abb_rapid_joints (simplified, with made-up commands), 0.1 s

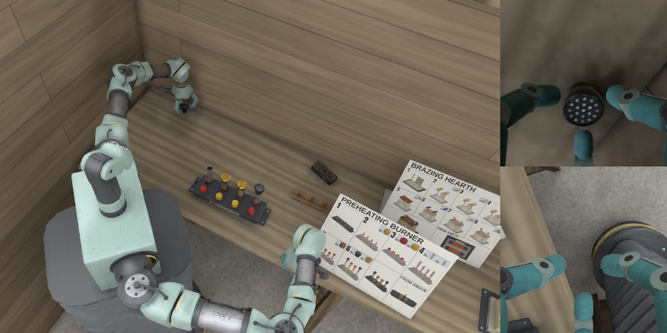R joints 94 41 -96 98 -120 104 24, 516 -219 990, -1 0 -100, -100 1 1, 36, tips 0 -26 146, 23 13 146, -23 13 147. L joints 89 80 -112 63 -103 76 64, 387 703 886, 7 6 -100, -24 97 4, 46, tips 0 31 147, 27 -16 147, -27 -15 146. Torso joints 404. Base. Camera 97 -568 2232, 28 51 -81, 93 -35 10
T_ROB_R: MoveAbsJ [94.2,41.3,-96.5,98.0,-119.8,103.8,24.4], v10, fine, tool0;
T_ROB_R: g_MoveTo 36.3;
T_ROB_R: Set_thumb [0.0,-26.3,146.4];
T_ROB_R: Set_index [22.5,12.9,146.3];
T_ROB_R: Set_middle [-22.7,13.1,146.6];
T_ROB_L: MoveAbsJ [89.2,80.3,-112.4,62.8,-102.7,75.9,64.3], v10, fine, tool0;
T_ROB_L: g_MoveTo 46.5;
T_ROB_L: Set_thumb [0.0,31.4,146.8];
T_ROB_L: Set_index [27.2,-15.7,146.7];
T_ROB_L: Set_middle [-26.9,-15.4,146.1];
Set_torso [404.4];
Set_base [0.0,0.0,0.0];

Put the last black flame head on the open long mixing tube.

T_ROB_R: MoveAbsJ [94.2,41.3,-96.5,98.1,-119.8,103.8,24.4], v10, fine, tool0;
T_ROB_R: g_MoveTo 36.5;
T_ROB_R: Set_thumb [0.0,-25.9,146.3];
T_ROB_R: Set_index [22.4,12.7,146.3];
T_ROB_R: Set_middle [-22.4,13.0,146.5];
T_ROB_L: MoveAbsJ [88.1,80.0,-112.3,62.4,-101.8,74.7,64.5], v50, fine, tool0;
T_ROB_L: g_MoveTo 47.6;
T_ROB_L: Set_thumb [0.0,31.6,147.1];
T_ROB_L: Set_index [27.5,-15.9,147.0];
T_ROB_L: Set_middle [-27.9,-15.9,146.2];
Set_base [0.0,0.1,0.0];
